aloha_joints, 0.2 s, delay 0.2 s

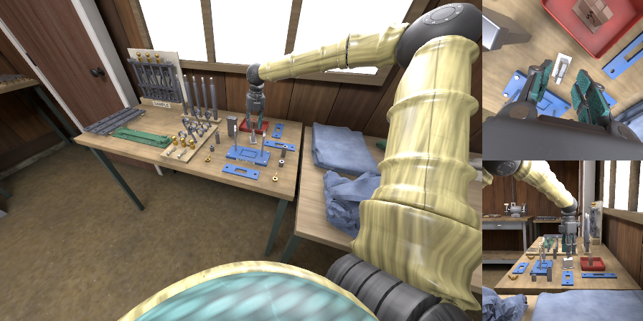R joints 136 42 34 94 -58 -71 47, 782 -359 100, 0 -1 -100, -29 -96 1, 46. Torso joints 459. Base. Head -21 42. Camera 127 -31 514, 69 -27 -67, -37 -93 0
[2.376, 0.741, 0.602, 1.644, -1.008, -1.232, 0.817, 0.41, 0.459, 0.000, 0.000, 0.000, -0.375, 0.739]

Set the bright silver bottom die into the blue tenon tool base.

[2.373, 0.743, 0.592, 1.660, -1.010, -1.215, 0.868, 0.41, 0.459, 0.000, 0.000, 0.000, -0.374, 0.739]
